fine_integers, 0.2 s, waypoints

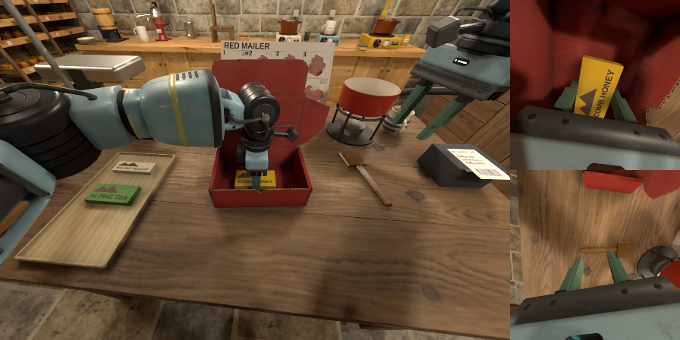R 518 -306 211, -1 14 -99, 94 35 4, 44. L 534 -2 31, -1 0 -100, -100 0 1, 57. Base. Head 0 46. Camera 225 0 388, 69 0 -72, 0 -100 0
51793,-30583,21076,-17418,-25060,-1690,4387,53387,-226,3083,22250,-22168,-115,5728,0,0,0,18,8049

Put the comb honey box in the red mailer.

51774,-30580,21074,-17402,-25075,-1696,4387,53437,-240,1653,22252,-22173,-78,7428,-2,-8,-1,35,8067
